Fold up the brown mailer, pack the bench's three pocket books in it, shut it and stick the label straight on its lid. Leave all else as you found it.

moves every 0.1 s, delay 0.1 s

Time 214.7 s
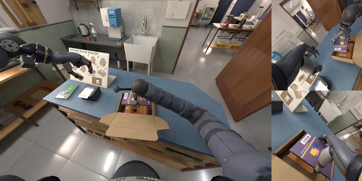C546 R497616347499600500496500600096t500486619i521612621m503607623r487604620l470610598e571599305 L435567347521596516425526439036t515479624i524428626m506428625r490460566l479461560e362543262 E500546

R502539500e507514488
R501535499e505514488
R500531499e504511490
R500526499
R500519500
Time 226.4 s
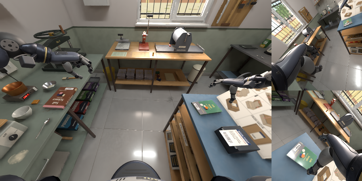C546 R629606348500600499473501596096t515479618i521614619m504615620r487616617l472613596e635561247 L435567347521596516425526439036t515479624i524428626m506428625r490460566l479461560e362543262 E500546

hold
R500502499i500502499m500502499r500501499l500501499
R500518500t500495497i500506496m500505496r500505496l500504496
R500536502
R500544502t498496498i500503498
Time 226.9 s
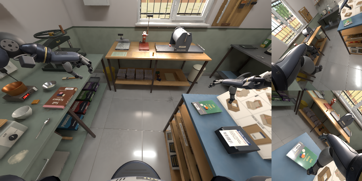C546 R629609348500600499473501596096t515477617i521617617m504617618r487618615l472613596e635561247 L435567347521596516425526439036t515479624i524428626m506428625r490460566l479461560e362543262 E500546

R500544502t500499499
R500544501
R500542501
R500538501501500499500
R499534501
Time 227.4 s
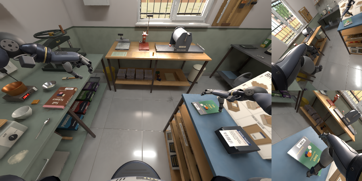C546 R629633349500600499473501596096t515474615i521620615m504620616r487621613l472614595e633570249 L435567347521596516425526439036t515479624i524428626m506428625r490460566l479461560e362543262 E500546

R500529500
R500524500
R500513500
R500504500
hold
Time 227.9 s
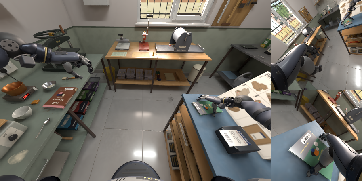C546 R629647349500600500473500596096t515474615i521620615m504620616r487621613l472615595e631577251 L435567347521597516425526439036t515479624i524428626m506428625r490460566l479461560e362543262 E500546

hold
hold
Rt492499500i501494504m500495505r499495505l497496503
Rt488507504m499489505r500485506l497496504
Rt489516507i500494504m500494505r500485506
Rt491519505i500494503m500496504r500484504
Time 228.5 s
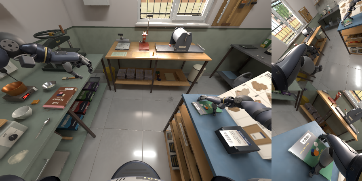C546 R629647350500600501472500596096t505477617i522615619m504616620r487611618l470610599e632577251 L435567347521596516425526439036t515479624i524428626m506428625r490460566l479461560e362543262 E500546

Rt494520503i500494503m500489504r500484503
Rt496517502i500494504m500484503r501484503
Rt499516502i500494503
Ri500494503m500489502r501485502
Rt500516503i500493503m500495501
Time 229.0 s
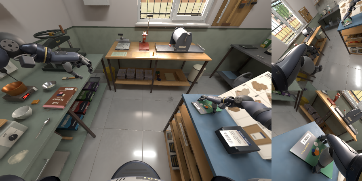C546 R629646350500600502472498596096t500486619i522612621m504609622r487605620l469610598e632577251 L435567347521596516425526439036t515479624i524428626m506428625r490460566l479461560e362543262 E500546

Rt498515502i500493503m500497501
Ri500492503
hold
R501502498
R501492498i500498501
R501479498i500499501m500494501
R500465500i500500501m500492501
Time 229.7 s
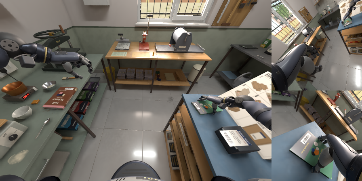C546 R629645349500600501473499596096t501487619i522613621m504609623r487605620l469610598e632576251 L435567347521597516425526439036t515479624i524428626m506428625r490460566l479461560e362543262 E500546

R498456499i500499500m500490501
R493452496500498500500i500497501r501484502
R486452493500496500500
R477455489500493500500
R469460485499491500500
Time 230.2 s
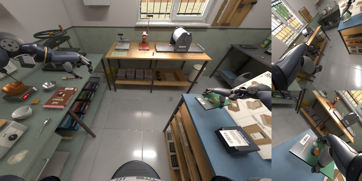C546 R626623348501600500470500595096t501487619i522613621m503608623r487605620l469610598e635564247 L435567347521597516425526439036t515479624i524428626m506428625r490460566l479461560e362543262 E500546

R464462482499490501500
R464466482500490501500
R477478489500493500500
R492492496
hold
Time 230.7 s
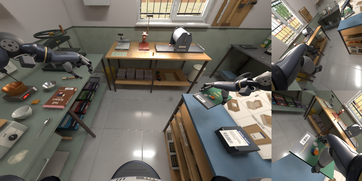C546 R610605340501600500455500589096t501487619i522613621m503608623r487605620l469610598e636553242 L435567347521596516425526439036t515479624i524428626m506428625r490460566l479461560e362543262 E500546

hold
R500500500
hold
hold
R499498500
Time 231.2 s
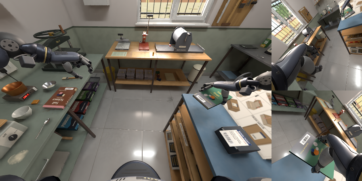C546 R610605340501600500455501589096t501487619i522613621m503608623r487605620l469610598e636553242 L435567347521596516425526439036t515479624i524428626m506428625r490460566l479461560e362543262 E500546

R499499500
hold
hold
hold
B497500500
B488500500
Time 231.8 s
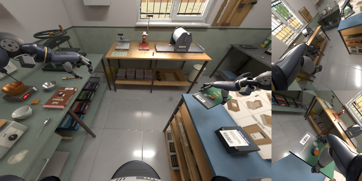C546 R610605340500600500455501589096t501487619i522613621m503608623r487605620l469610598e636553242 L435567347521597516425526439036t515479624i524428626m506428625r490460566l479461560e362543262 E500546

B474500500
B461500500
B451500500
R500496495 B444500500
B439500500
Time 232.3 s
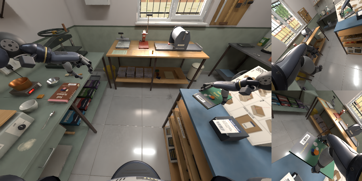C546 R610605340500600500455501589096t501487619i522613621m503608623r487605620l469610598e636553245 L435567347521597516425526439036t515479624i524428626m506428625r490460566l479461560e362543265 E500546

B438500500
B440500500
B445500500
B453500500
B464500500
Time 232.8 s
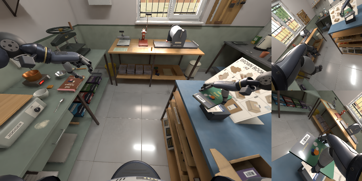C546 R610605340500600500455500589096t501487619i522613621m503608623r487605620l469610598e636553245 L435567347521596517425526439036t515479624i524428626m506428625r490460566l479461560e362543265 E500546

B477500500
B491500499
B499500496
B502500490
B501500482
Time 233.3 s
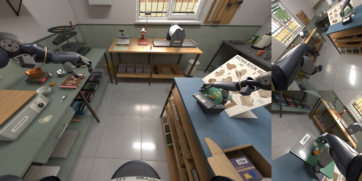C546 R610605340501600499455501589096t501487619i522613621m503608623r487605620l469610598e636553241 L435567347521596516425526439036t515479624i524428626m506428625r490460566l479461560e362543261 E500546

B501500473
R501498497 B502500466
B502500460
L501501502 B502500454
R500500500 B503500448
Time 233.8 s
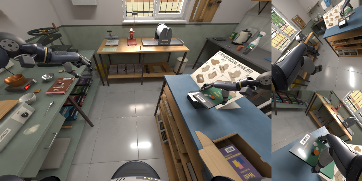C546 R610605340501600500455501589096t501487619i522613621m503608623r487605620l469610598e635553244 L435567347521596516425526439036t515479624i524428626m506428625r490460566l479461560e361543259 E500546

B504500442
L501499499 B503500436
B503500431
R501499499 B504500428
B504500425
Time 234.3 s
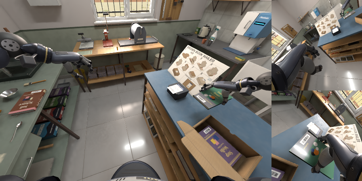C546 R610605340500600500455500589096t501487619i522613621m503608623r487605620l469610598e635552245 L435567347521597516425526439036t515479624i524428626m506428625r490460566l479461560e361543258 E500546

R500499500500501500500 L500500500 B504500421
R500499499 B504500418
B504500416
B504500416
B505500415
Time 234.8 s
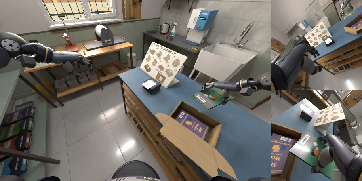C546 R610605339500600500455501590096t501487619i522613621m503608623r487605620l469610598e635552245 L435567347521597516425526439036t515479624i524428626m506428625r490460566l479461560e361543258 E500546

B505500415
B504500416
L500500500 B504500418
B504500421
B504500424
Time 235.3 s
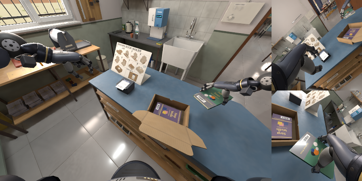C546 R610605339500600500455500589096t501487619i522613621m503608623r487605620l469610598e635552245 L435567347521597516425526439036t515479624i524428626m506428625r490460566l479461560e361543258 E500546

B504500427
R499499500 B504500431
B504500436
B503500442
L499499499 B503500448
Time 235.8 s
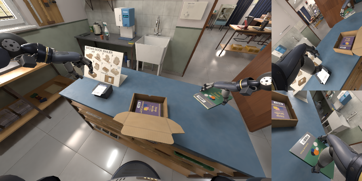C546 R610605339500600500455500590096t501487619i522613621m503608623r487605620l469610598e635552244 L435567347520597516425526439036t515479624i524428626m506428625r490460566l479461560e361543259 E500546

R499499500 B502500454
L498500499 B502500460
B502500467
R499499500 B502500475
B501500482
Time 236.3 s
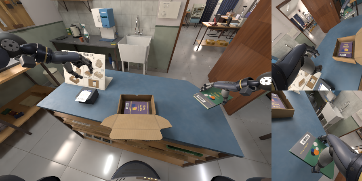C546 R610605340500600500455500590096t501487619i522612621m503608623r487605620l469610598e635552241 L435567347520597516425526439036t515479624i524428626m506428625r490460566l479461560e362543262 E500546

R498499500500499500500 L498500499 B500500489
R498498500
hold
hold
hold
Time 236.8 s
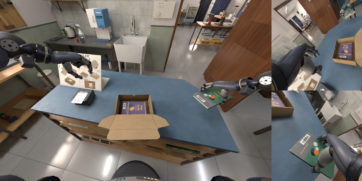C546 R610605340500600500455500589096t501487619i522612621m503608623r487605620l469610598e636553242 L435567347521597516425526439036t515479624i524428626m506428625r490460566l479461560e362543262 E500546

hold
hold
R474502503500502500500
R448504507500505500500
R437505509500506500500
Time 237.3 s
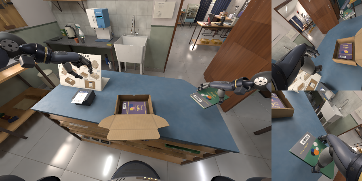C546 R602606341500600499456501590096t501487619i522613621m503608623r487605620l469610598e635555243 L435567347520597516425526439036t515479624i524428626m506428625r490460566l479461560e362543262 E500546

R437505509500505500500
R437506509500505500500
R438505509501505500500
R438505508501505500500
R438505508500505500500
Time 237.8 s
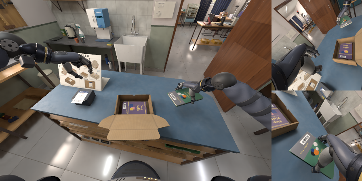C546 R569609346500600500466500594096t501487619i522612621m503608623r487605620l469610598e628579261 L435567347520597516425526439036t515479624i524428626m506428625r490460566l479461560e362543262 E500546

R438505507500506500500
R438505505500505500500
R438505501500505500500
R438504497501505500500
R438503495501505500500
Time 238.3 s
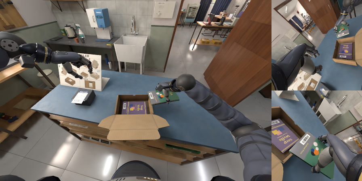C546 R535612349500600499476501597096t501487619i522613621m503608623r487605620l469610598e608594285 L435567347520597516425526439036t515479624i524428626m506428625r490460566l479461560e362543262 E500546

R438504494500504500500e449510532
R438504495500504500500
R439505495500505500500
R446509495500504500500
R456515495500503500500
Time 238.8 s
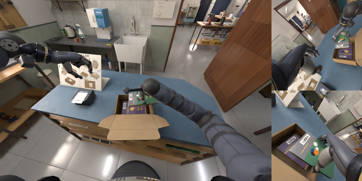C546 R502615346500600500485500599096t501487619i522613621m503608623r487605620l469610598e580601301 L435567347520597516425526439036t515479624i524428626m506428625r490460566l479461560e362543262 E500546

R474525497500502500500
R489534499
R498536500e505512489
R501532499e507510490
R501525499e505508491
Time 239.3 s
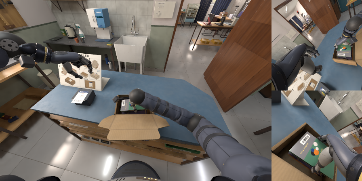C546 R492631346501600499487501599096t501487619i522613621m503608623r487605620l469610598e569606300 L435567347521597516425526439036t515479624i524428626m506428625r490460566l479461560e362543262 E500546

R500519500e503506493
R500510500
hold
hold
R501501500t498507501i500499500m500495500r501492501
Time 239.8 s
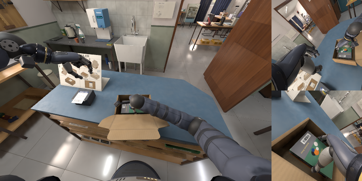C546 R492638346500600500487500599096t501487619i521613621m504608623r487605620l469610598e571609297 L435567347521596516425526439036t515479624i524428626m506428625r490460566l479461560e362543262 E500546

Rt499500500i500501500m500499500r499500500
Rt500499499i500502499m500502499r500502500l500501499
Rt500498498i500503498m500503498r500503500l500503498
Rt498497498i500504498m500504498r500503500l500504497
Rm500502499r500502500
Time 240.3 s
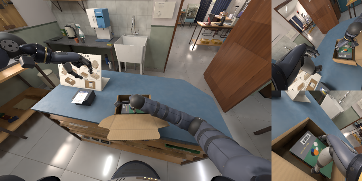C546 R492638346500600500487500599096t502484618i521614620m504610621r487608620l469612597e571609297 L435567347521596516425526439036t515479624i524428626m506428625r490460566l479461560e362543262 E500546

Rt500499499i500504497m500499500
Rt507499500i500502497m500501500r501506497l501501499
Rt511498501i500500499m500502500r501507496l502500500
Rt511497501i500498500m500503500l502499501
Rr500502499
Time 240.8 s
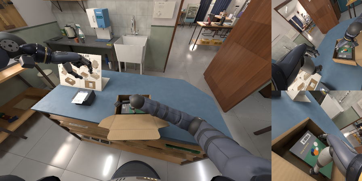C546 R493638346500600500487500599096t509481618i521617618m504613620r487615617l471614595e571609297 L435567347521596516425526439036t515479624i524428626m506428625r490460566l479461560e362543262 E500546

Rt504499500i500498501
Rm500501500r500499500
hold
R500493500t501500500i500499500
R500480500
R500468500
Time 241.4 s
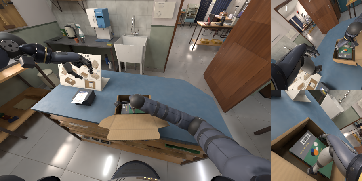C546 R493637346500600500487500599096t514479618i521615619m503615621r487615616l471613596e571609298 L435567347521596516425526439036t515479624i524428626m506428625r490460566l479461560e362543262 E500546

R502462499500499500500
R507460499501495500500
R515460498502490501500e518482509
R525462498502485501500
R534465498503480501500
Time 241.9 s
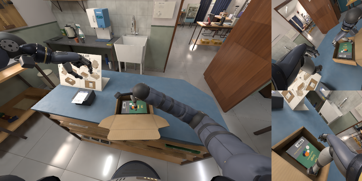C546 R496617345500600502480498598096t515479618i521614619m503615621r487615616l471613596e573602303 L435567347521596516425526439036t515479624i524428626m506428625r490460566l479461560e362543262 E500546

R539468497504477502500
R541470496504475502500
R532477497503480501500
R515488499
R502498500500498501500
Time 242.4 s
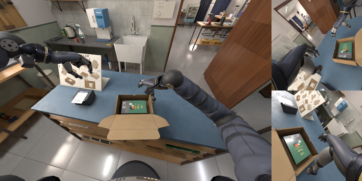C546 R514601344496600507444491582096t515479618i521614619m503615621r487615616l471613596e596593297 L435567347521596516425526439036t515479624i524428626m506428625r490460566l479461560e362543262 E500546

hold
R500501500
Lt500501500i500498500
Lt500508502i498490502m499508496
Lt500519502i496478501m499525477
